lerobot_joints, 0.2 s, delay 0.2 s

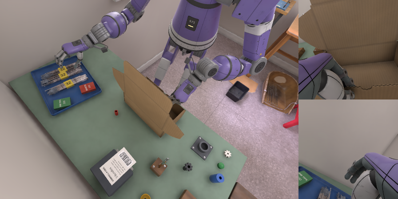R joints 2 29 14 114 -13 -40 48, 450 -445 124, 46 -26 -85, 74 -42 53, 51, tips 15 14 124, 24 80 125, 6 80 125, -10 40 66. L joints 9 32 -32 133 6 -63 55, 334 64 80, 0 -37 -93, -100 0 0, 0, tips 14 -39 124, 24 -50 125, 6 -55 125, -10 -43 55. Torso joints 468. Base. Camera 754 92 686, -51 -16 -85, -46 88 11
{"right_j1.pos": 1.6, "right_j2.pos": 28.6, "right_j3.pos": 14.0, "right_j4.pos": 113.8, "right_j5.pos": -13.1, "right_j6.pos": -40.5, "right_j7.pos": 48.4, "right_grip.pos": 53, "right_thumb_x.pos": 15.0, "right_thumb_y.pos": 13.7, "right_thumb_z.pos": 124.2, "right_index_x.pos": 23.5, "right_index_y.pos": 79.9, "right_index_z.pos": 125.4, "right_middle_x.pos": 6.2, "right_middle_y.pos": 79.8, "right_middle_z.pos": 125.1, "right_ring_x.pos": -10.1, "right_ring_y.pos": 40.2, "right_ring_z.pos": 66.0, "left_j1.pos": 9.5, "left_j2.pos": 32.3, "left_j3.pos": -31.7, "left_j4.pos": 133.0, "left_j5.pos": 6.0, "left_j6.pos": -63.5, "left_j7.pos": 54.5, "left_grip.pos": 0, "left_thumb_x.pos": 14.3, "left_thumb_y.pos": -39.2, "left_thumb_z.pos": 123.8, "left_index_x.pos": 24.2, "left_index_y.pos": -50.0, "left_index_z.pos": 125.3, "left_middle_x.pos": 6.3, "left_middle_y.pos": -55.0, "left_middle_z.pos": 125.3, "left_ring_x.pos": -9.8, "left_ring_y.pos": -43.4, "left_ring_z.pos": 55.5, "t1.pos": 467.7, "forward.pos": 0.0, "left.pos": 0.0, "turn_left.pos": 0.0}

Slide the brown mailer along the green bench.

{"right_j1.pos": 8.5, "right_j2.pos": 21.5, "right_j3.pos": 13.5, "right_j4.pos": 112.9, "right_j5.pos": -18.6, "right_j6.pos": -51.2, "right_j7.pos": 49.7, "right_grip.pos": 54, "right_thumb_x.pos": 15.2, "right_thumb_y.pos": 13.4, "right_thumb_z.pos": 124.0, "right_index_x.pos": 23.4, "right_index_y.pos": 80.4, "right_index_z.pos": 125.4, "right_middle_x.pos": 6.1, "right_middle_y.pos": 80.2, "right_middle_z.pos": 124.9, "right_ring_x.pos": -10.1, "right_ring_y.pos": 40.2, "right_ring_z.pos": 66.1, "left_j1.pos": 9.5, "left_j2.pos": 32.3, "left_j3.pos": -31.7, "left_j4.pos": 132.9, "left_j5.pos": 6.1, "left_j6.pos": -63.5, "left_j7.pos": 54.5, "left_grip.pos": 0, "left_thumb_x.pos": 13.8, "left_thumb_y.pos": -38.6, "left_thumb_z.pos": 123.8, "left_index_x.pos": 24.2, "left_index_y.pos": -50.2, "left_index_z.pos": 125.3, "left_middle_x.pos": 6.3, "left_middle_y.pos": -55.5, "left_middle_z.pos": 125.8, "left_ring_x.pos": -9.8, "left_ring_y.pos": -42.9, "left_ring_z.pos": 55.8, "t1.pos": 467.7, "forward.pos": 0.0, "left.pos": 0.0, "turn_left.pos": 0.0}
